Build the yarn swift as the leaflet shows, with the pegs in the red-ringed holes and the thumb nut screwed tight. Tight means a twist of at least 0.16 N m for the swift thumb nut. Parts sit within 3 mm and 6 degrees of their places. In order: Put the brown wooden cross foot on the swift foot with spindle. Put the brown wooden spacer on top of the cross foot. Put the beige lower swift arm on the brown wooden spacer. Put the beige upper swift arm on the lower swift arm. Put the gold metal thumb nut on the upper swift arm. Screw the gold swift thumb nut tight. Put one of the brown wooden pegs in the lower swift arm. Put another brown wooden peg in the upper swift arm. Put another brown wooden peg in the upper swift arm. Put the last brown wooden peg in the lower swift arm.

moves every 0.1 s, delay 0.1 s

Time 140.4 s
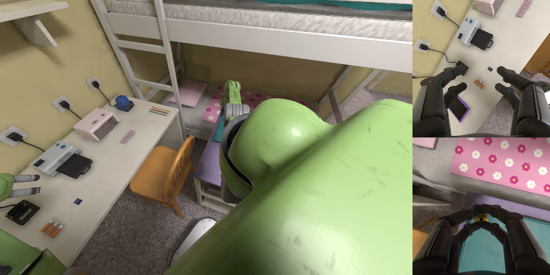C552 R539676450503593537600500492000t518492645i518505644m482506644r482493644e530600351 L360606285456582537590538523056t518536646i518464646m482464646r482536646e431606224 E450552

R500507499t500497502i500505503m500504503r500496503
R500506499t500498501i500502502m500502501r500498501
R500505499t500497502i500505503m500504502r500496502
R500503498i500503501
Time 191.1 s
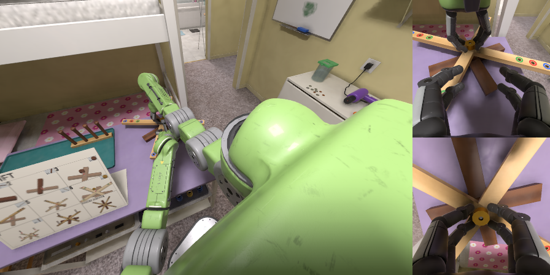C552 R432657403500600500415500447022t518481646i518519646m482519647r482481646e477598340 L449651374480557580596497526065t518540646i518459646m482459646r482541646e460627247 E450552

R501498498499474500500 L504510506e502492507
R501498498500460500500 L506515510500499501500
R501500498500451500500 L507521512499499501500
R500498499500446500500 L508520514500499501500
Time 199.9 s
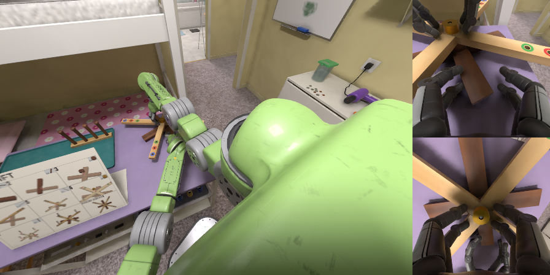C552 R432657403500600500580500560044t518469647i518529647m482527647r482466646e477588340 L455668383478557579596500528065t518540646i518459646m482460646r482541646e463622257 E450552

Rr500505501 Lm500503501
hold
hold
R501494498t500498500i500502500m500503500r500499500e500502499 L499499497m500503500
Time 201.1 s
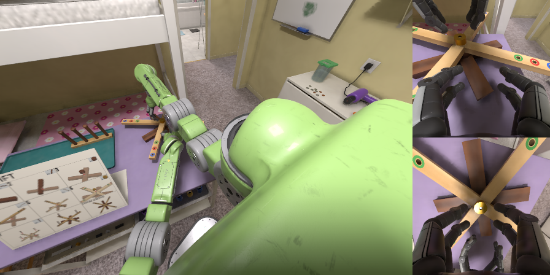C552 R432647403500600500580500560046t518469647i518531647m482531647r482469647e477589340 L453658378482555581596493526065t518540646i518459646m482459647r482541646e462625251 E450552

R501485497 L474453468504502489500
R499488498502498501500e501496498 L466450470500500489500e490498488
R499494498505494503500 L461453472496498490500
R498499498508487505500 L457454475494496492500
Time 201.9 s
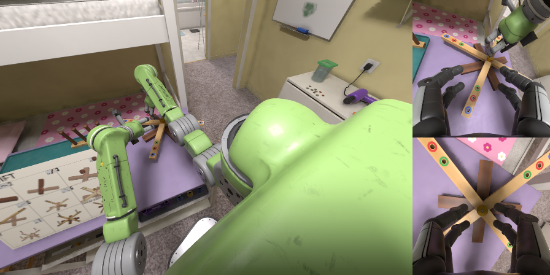C552 R429641403487597518557492582046t518469647i518531647m482531647r482469647e481600333 L422622357490565576590473535065t518540646i518459646m482459647r482541646e448619243 E450552

R491498497518468501500 L449467483488490498500
R491496497518468499500 L449468483487489499500
R492495497517469496500 L450469482488488500500
R491495498516469494500 L450471482489488501500
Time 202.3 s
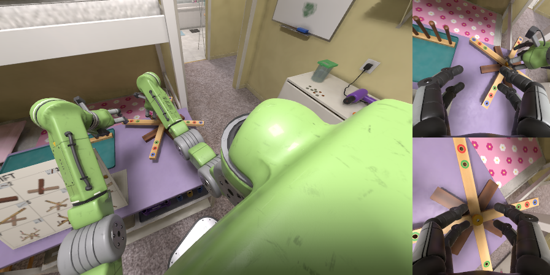C552 R424640403473590535509466594046t518469647i518531647m482531647r482469647e485615324 L397607348481578559581479554065t518540646i518459646m482459647r482541646e436599252 E450552

R491494498516469492500 L450472481489488502500
R491494498516468491500 L450472480490487503500
R491494498515469490500 L450473478491487503500
R491495498515469489500 L450474476493487503500
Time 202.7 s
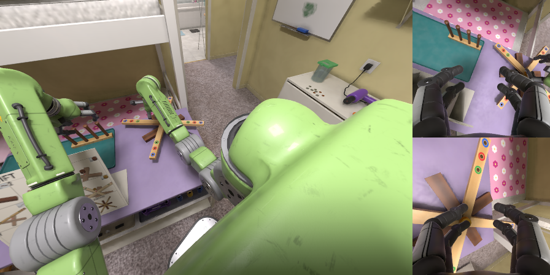C552 R421638403467585541468449580046t518469647i518531647m482531647r482469647e486618323 L378597341471585544572489569065t518540646i518459646m482459647r482541646e430587256 E450552

R491496498514469487500 L451473473495488504500
R491498498514469487500 L453474468497488504500
R492498498513470487500 L454474464500488503500
R493499498512473488500 L457474458503490502500
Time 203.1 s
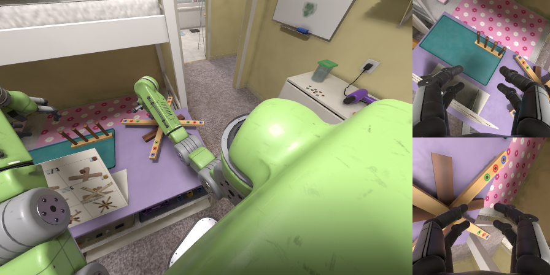C552 R416637402463583542425447540046t518469647i518531647m482531647r482469647e484619322 L355585327460586532557497582065t518540646i518459646m482459647r482541646e419572255 E450552

R494500498510477490500 L461473455505491501500
R496501498507484493500 L467476456507493500500
R498500499505490495500 L474480460507494499500
R499499499503495498500 L483486470506496499500
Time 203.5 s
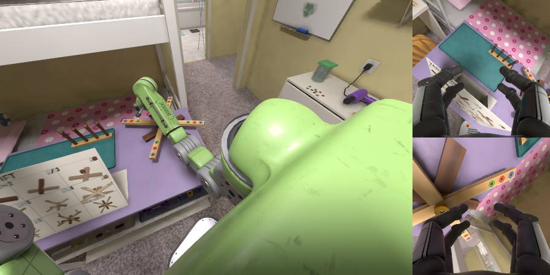C552 R414638403462583542413453513046t518469647i518531647m482531647r482469647e484619323 L340575310456583535548489587065t518540646i518459646m482459647r482541646e413569245 E450552

L490490481504498499500
R501500499500500500500 L495495491
L499498497
hold
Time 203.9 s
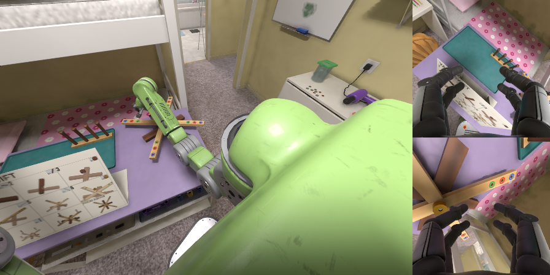C552 R414638402462582542412454511046t518469647i518531647m482531647r482469647e484619323 L337573305457582537546485587065t518540646i518459646m482459647r482541646e411568242 E450552

hold
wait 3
L502500499
hold
hold
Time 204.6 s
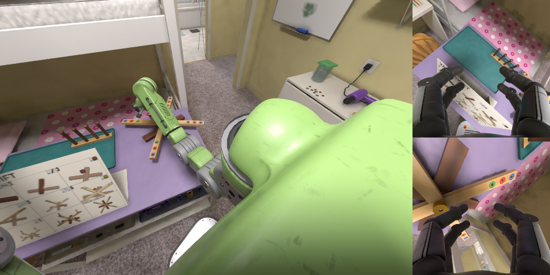C552 R414638402462582542412454512046t518469647i518531647m482531647r482469647e484619323 L337573305456582537546485587065t518540646i518459646m482459647r482541646e411569242 E450552

hold
R501496499 L501497498
R501490499e499491502 L501490498e498493502
R501482499e499482502 L501482499e498484502
R501475499e498476502 L501475499e499477501
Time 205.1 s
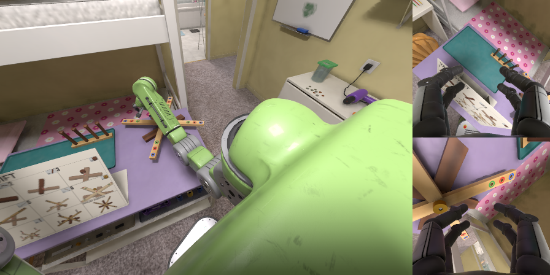C552 R414637402462583542412454512046t518469647i518531647m482531647r482469647e484618323 L337572305456582537546485587065t518540646i518459646m482459647r482541646e411568242 E450552

R501473499e498475502 L501474499e499475501
R501474499e498475502 L501474498e498476501
R500478499e499477501 L501479499e499479501
R500486499e500483500 L501487499e500486500
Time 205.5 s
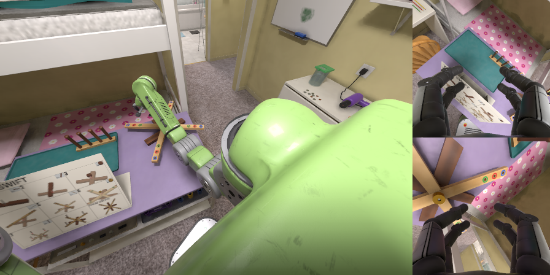C552 R414636402462582542412454512046t518469647i518531647m482531647r482469647e483617323 L337571305456582537546485587065t518540646i518459646m482459647r482541646e411567242 E450552

hold
hold
L500499499
hold
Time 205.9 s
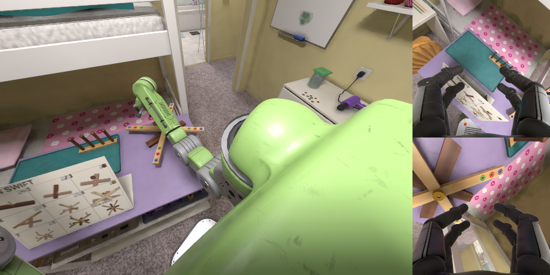C552 R414637402462583542412454512046t518469647i518531647m482531647r482469647e484618323 L337572305456582537546485587065t518540646i518459646m482459647r482541646e411569242 E450552

hold
B501502500
B505511502
B512524504
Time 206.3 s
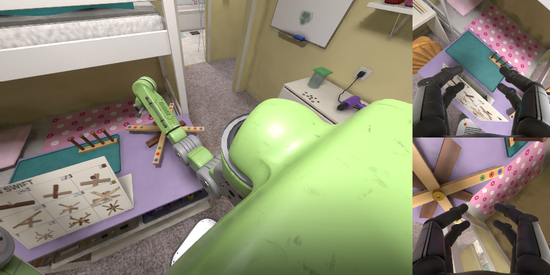C552 R414637402462582542412454512046t518469647i518531647m482531647r482469647e482618322 L337572305456582537546486587065t518540646i518459646m482459647r482541646e409568241 E450552

B519537506
B523547508
B525551510
B525550509
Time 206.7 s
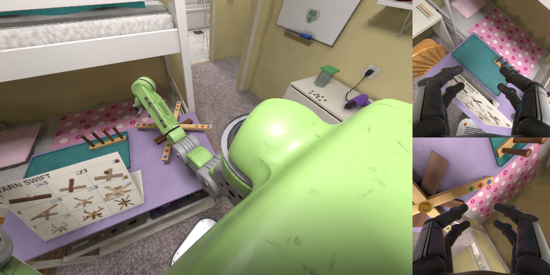C552 R413637402462583542412454512046t518469647i518531647m482531647r482469647e479618321 L336572304456582537546486588065t518540646i518459646m482459647r482541646e407568240 E450552

B522544508
B516533505
B509518503
hold
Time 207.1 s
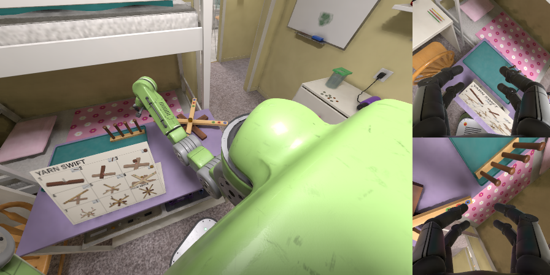C552 R416637403463582542412454511046t518469647i518531647m482531647r482469647e486618324 L338573305457582537546485587065t518540646i518459646m482459647r482541646e413568243 E450552

hold
hold
hold
hold
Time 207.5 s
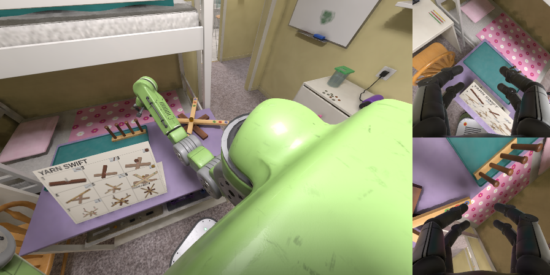C552 R414637402462582542412453512046t518469647i518531647m482531647r482469647e482618322 L337571305456582537546486587065t518540646i518459646m482459647r482541646e410568242 E450552

hold
hold
hold
hold
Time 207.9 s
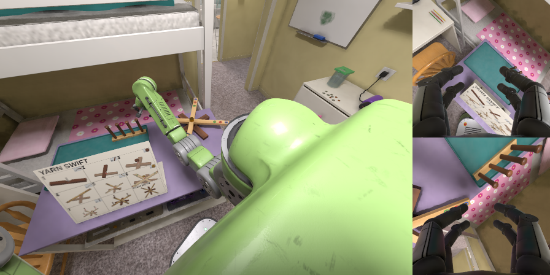C552 R414637402462582542412454512046t518469647i518531647m482531647r482469647e484618323 L337572305457582537546485587065t518540646i518459646m482459647r482541646e412568243 E450552

hold
R500501499501497499500
R498504497503493498500
R497508496505488496500
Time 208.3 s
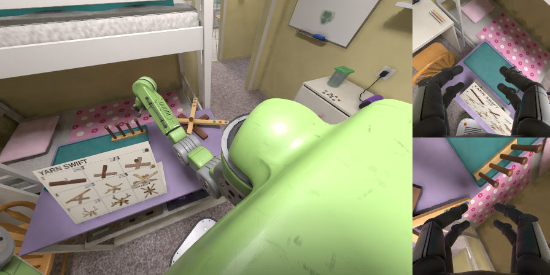C552 R414638402462582542411454508046t518469647i518531647m482531647r482469647e484619322 L337572305456582537546485587065t518540646i518459646m482459647r482541646e411568242 E450552

R496512496508483494500
R495516495510478492500
R494519494511475491500
R492520495512473492500
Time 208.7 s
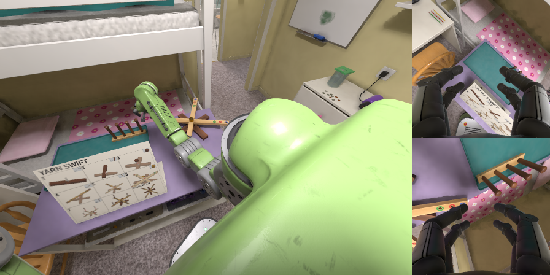C552 R412642401459581541409462484046t518469647i518531647m482531647r482469647e485621321 L337572305456582537546485587065t518540646i518459646m482459647r482541646e411568242 E450552

R491520496512472494500
R492520497513473495500
R493521498513473496500
R493520499513473497500
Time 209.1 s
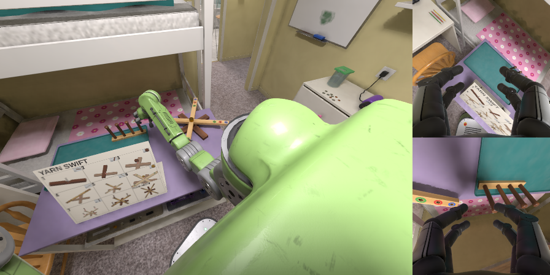C552 R408651400452579537420478444046t518469647i518531647m482531647r482469647e486626320 L337572305456582537546485587065t518540646i518459646m482459647r482541646e411568242 E450552

R493519500513474499500
R493517500513477501500
R494514501511482501500
R496510501508487501500
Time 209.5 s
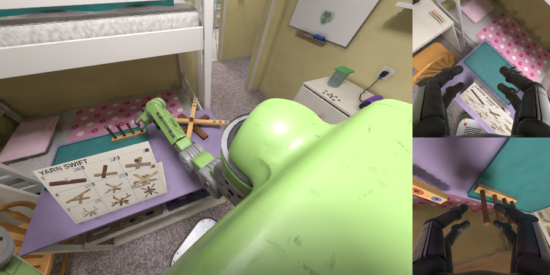C552 R404661400439573531450495414046t518469647i518531647m482531647r482469647e489629320 L337572305456582537546485587065t518540646i518459646m482459647r482541646e411568242 E450552

R497507501505492501500
hold
R500500499501499501500
hold
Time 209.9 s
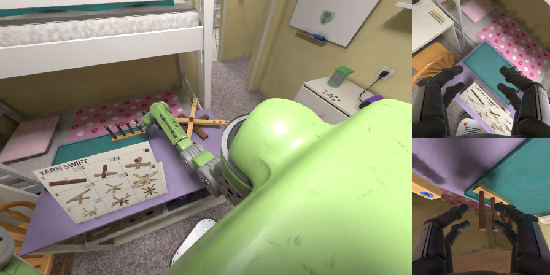C552 R402663400436571529458500409046t518469647i518531647m482531647r482469647e489630321 L337572305456582537546485587065t518540646i518459646m482459647r482541646e411568242 E450552

hold
R500498499
hold
hold
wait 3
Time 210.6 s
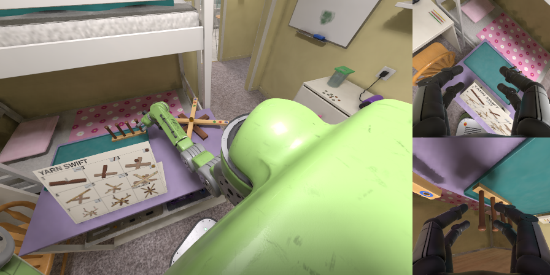C552 R402663400435570529459500409046t518469647i518531647m482531647r482469647e489630321 L337572305456582537546485587065t518540646i518459646m482459647r482541646e411568242 E450552

R500499499
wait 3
R496502501t500505500i500495500m500494500r500505500
R491505503
R486507505500500499500t500505500i500495500m500494500r500505500
R484509506t500505500i500495500m500494500r500505500
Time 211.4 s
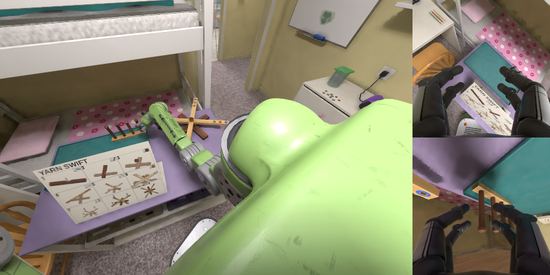C552 R400665401435570529459500409039t518473647i518528646m482527647r482473647e488628322 L337572305456582537546485587065t518540646i518459646m482459647r482541646e411568242 E450552

R485508506t500505500i500495500m500494500r500505500
R489507504t500505500i500495500m500494500r500505500
R493503502t500505500i500495500m500494500r500505500
R496502500t500505500i500495500m500494500r500505500
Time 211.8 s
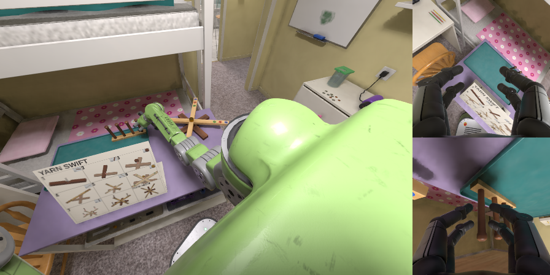C552 R393669404436571529459500409026t518480647i518521646m482519647r482479647e483623326 L337572305456582537546485587065t518540646i518459646m482459647r482541646e411568242 E450552

Rt500505500i500495500m500494500r500505500
Rt500505500i500495500m500494500r500505500
Rt500505500i500495500m500494500r500505500
Rt500505500i500495500m500499499r500501500
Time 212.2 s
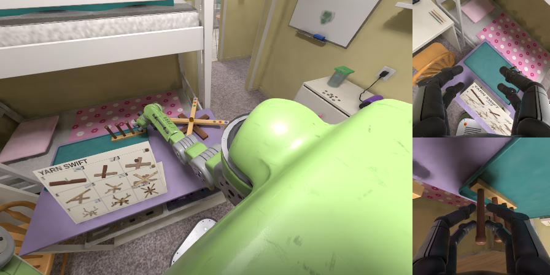C552 R392669404436571529459500409013t518486647i518515647m482514648r482484647e482622326 L337572305456582537546485587065t518540646i518459646m482459647r482541646e411568242 E450552

Rt500505500i500495500r500500499
Rt500505500i500495500
Rt500505500i500495500
Rt500504500i500495500
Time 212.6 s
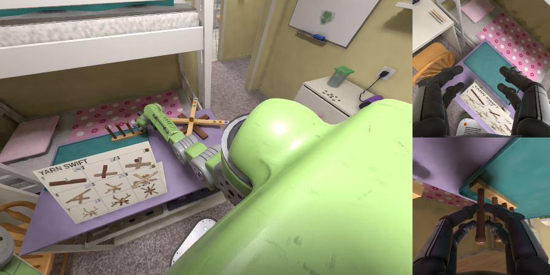C552 R392669404436571529459500409003t518492647i518510647m482514647r482483647e482622326 L337572305456582537546485587065t518540646i518459646m482459647r482541646e411568242 E450552

Rt500501500i500497500
Rt500503498i500495497m500494498r500506498
Rt500507496i500490495m500489496r500511496
Rt500506497i500492496m500491497r500509497
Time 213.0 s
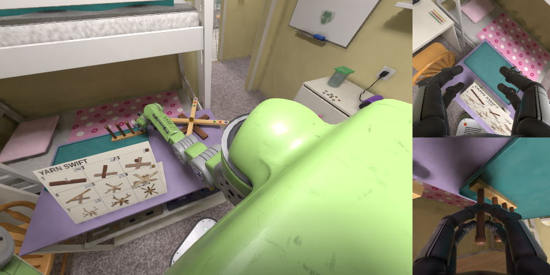C552 R392669404436571529459500409000t518495646i518507646m482513646r482484646e482622326 L337572305456582537546485587065t518540646i518459646m482459647r482541646e411568242 E450552

Rt500502499i500497499m500495499r500504499
R501498499t500502499i500497498m500496498
R501493499
R501486499
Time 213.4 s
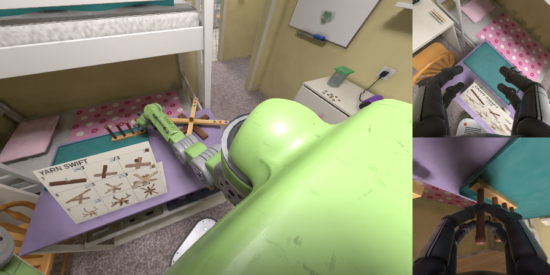C552 R393669404436571529459500409000t518494646i518507646m482513646r482484646e482622326 L337572305456582537546485587065t518540646i518459646m482459647r482541646e411568242 E450552

R501476499
R501469499i500496499
R500469499
R500476499
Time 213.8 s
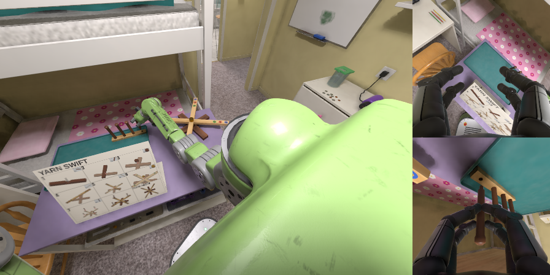C552 R393657405436571529459500409000t518495646i518508646m482513646r482484646e482621326 L337572305456582537546485587065t518540646i518459646m482459647r482541646e411568242 E450552

R501487499
R501494499t500502499
hold
hold
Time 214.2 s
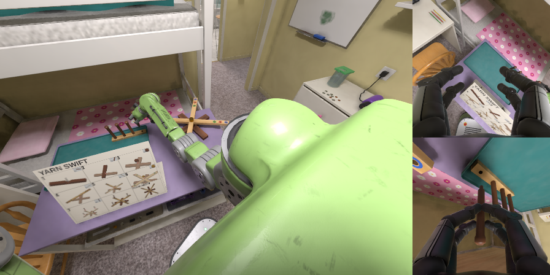C552 R393654404436571529459500409000t518494646i518507646m482513646r482484646e482620327 L337572305456582537546485587065t518540646i518459646m482459647r482541646e411568242 E450552

R505498501500503500500
R511495504500506499500
R520491509501509498500
R528487514502512498500
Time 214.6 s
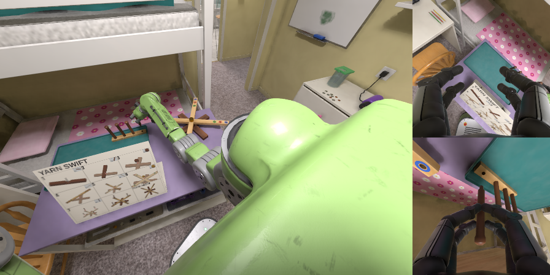C552 R397653407439572534452501412000t518494646i518507646m482513646r482484646e483621326 L337572305456582537546485587065t518540646i518459646m482459647r482541646e411568242 E450552

R537483519502514499500
R543479524502515499500
R547478527502515499500
R548479529502515499500
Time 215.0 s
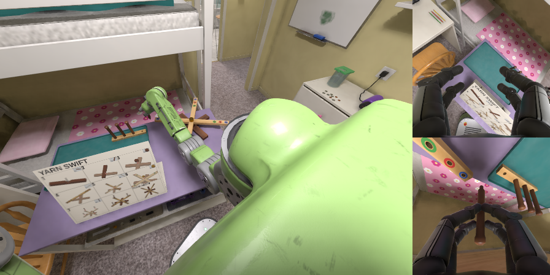C552 R414645417449571548435504425000t518494646i518507646m482513646r482484646e489623326 L337572305456582537546485587065t518540646i518459646m482459647r482541646e411568242 E450552

R549482531501514500500
R548485532500514500500
R548490533500514500500
R548494534500514500500
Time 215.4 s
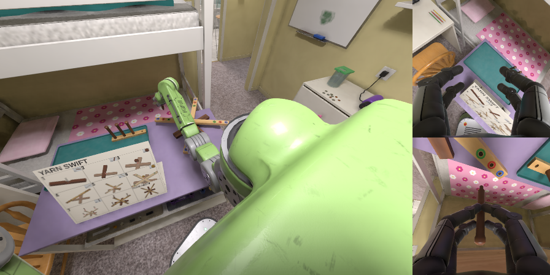C552 R433639430459571557422504438000t518494646i518507646m482513646r482484646e493622329 L337572305456582537546485587065t518540646i518459646m482459647r482541646e411568242 E450552

R547499534500515500500
R546502534500516500500
R545507533499516501500
R544510534499516501500
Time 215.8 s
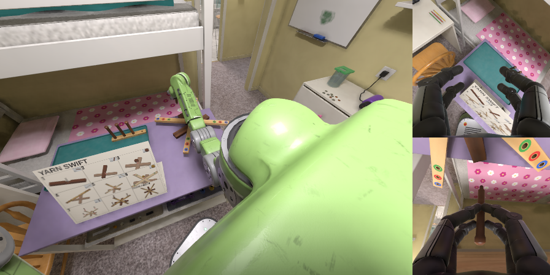C552 R455640447473572564409503459000t518494646i518507646m482513646r482484646e499617337 L337572305456582537546485587065t518540646i518459646m482459647r482541646e411568242 E450552

R543515534500516501500
R540517532501516501500
R534518528501515501500
R528518523501513501500
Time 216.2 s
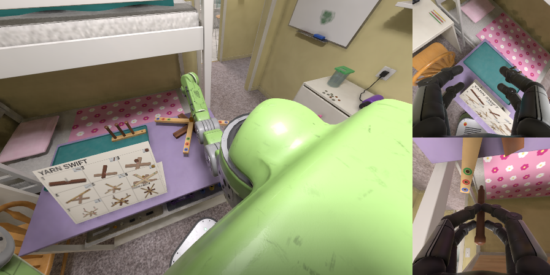C552 R472648461487572568402501480000t518494646i518507646m482513646r482484646e503611344 L337572305456582537546485587065t518540646i518459646m482459647r482541646e411568242 E450552

R520515515501510501500
R511510508501506501500
R504504503
hold
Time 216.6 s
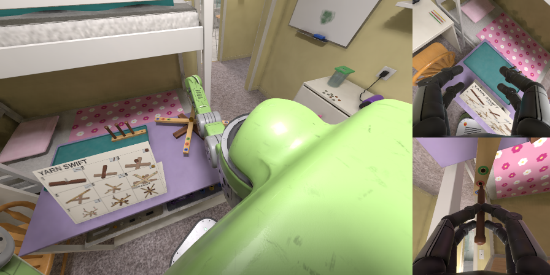C552 R479653466493571570401500490000t518494646i518507646m482513646r482484646e504608347 L337572305456582537546485587065t518540646i518459646m482459647r482541646e411568242 E450552

hold
hold
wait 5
R499501498500500498500
R499503498501500496500
